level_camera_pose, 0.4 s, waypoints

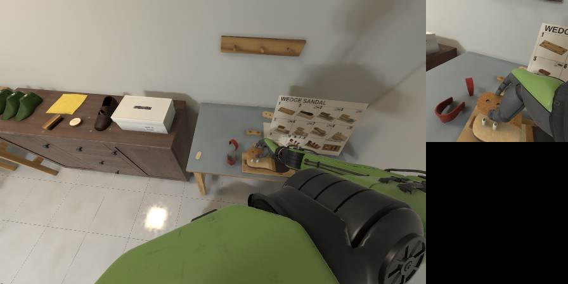R 231 655 352, -41 91 9, 11 -4 99, 24, tips 15 20 124, 15 75 125, 6 45 63, -11 43 56. Base. Head -22 58. Camera 747, 0 85 53, 100 0 0
R558664338459591509511496599024t500500500i500500500m500500500r500500500 B500500500 E500500

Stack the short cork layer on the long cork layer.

R558664337459591507511497599009t501512498i501490498
